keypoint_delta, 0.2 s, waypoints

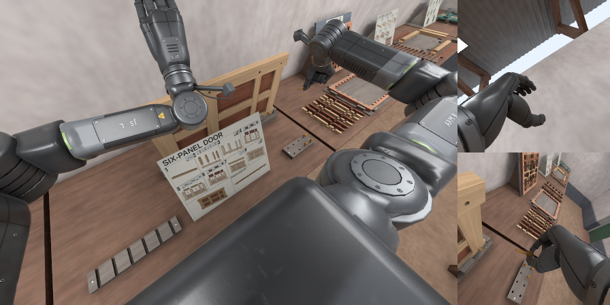R 331 365 595, -8 99 7, 77 2 63, 3, tips 16 34 124, 16 59 126, 6 45 63, -10 42 56, -22 41 51. L -143 112 441, -42 -1 91, -7 100 -2, 60, tips 15 -9 124, 21 -84 126, 4 -84 126, -12 -84 122, -27 -87 109. Base. Head -35 55. Camera 672, 0 82 57, 100 0 0

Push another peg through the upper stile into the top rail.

R499471508475492534469492527t501508498i501492498m500500500r500500500l501499501 L500500500500504500501495500t499501500i500500500m500500500r500500500l500500500 B500500500
